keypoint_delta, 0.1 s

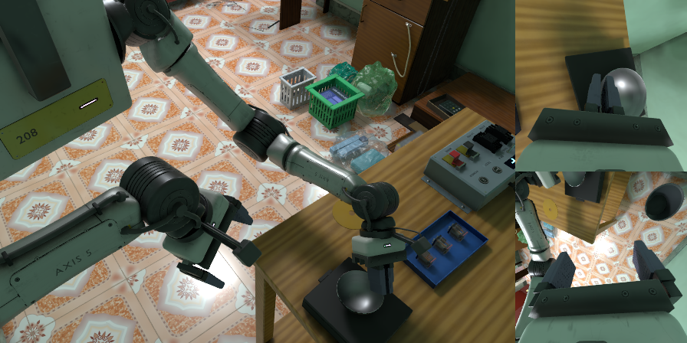R -50 536 326, 39 91 12, -40 29 -87, 94. L 248 761 374, 7 68 -73, -92 -23 -31, 7. Base. Camera 849, 0 74 67, 100 0 0

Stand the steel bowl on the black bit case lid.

L500500500481495494519505507 B500500500
